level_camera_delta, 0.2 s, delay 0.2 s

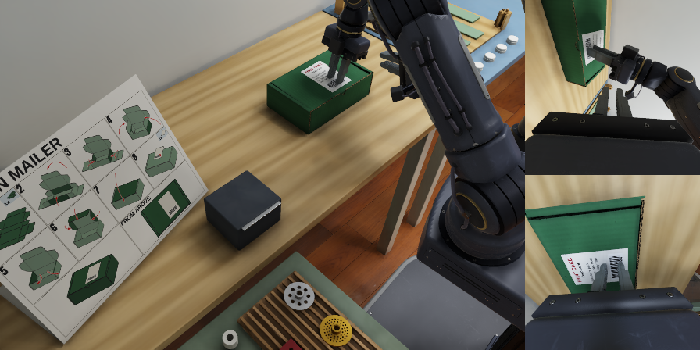R 188 721 993, -15 98 -9, 67 3 -75, 19. L 287 623 920, -42 30 86, -21 -95 23, 13. Base. Camera 808, 0 74 67, 100 0 0

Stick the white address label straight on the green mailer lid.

R528444526500500500531 L500500500500500500537 B500500500
